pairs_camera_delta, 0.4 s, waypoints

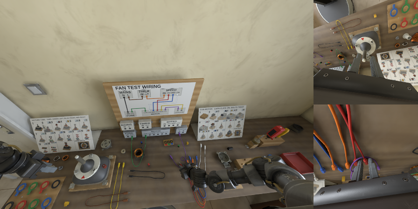R 187 452 765, -23 26 94, -92 26 -29, 17. L -469 277 460, 9 61 79, -91 -27 31, 28. Base. Camera 865, 0 -75 -67

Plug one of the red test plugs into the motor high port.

R: position x=+0 y=+0 z=+3 rotation rx=+0.1 ry=+0.1 rz=+0.0 grip=-17 | L: position x=+0 y=-1 z=+0 rotation rx=+0.1 ry=-0.1 rz=-0.2 | base forward=+0 left=+0 turn_left=+0.0
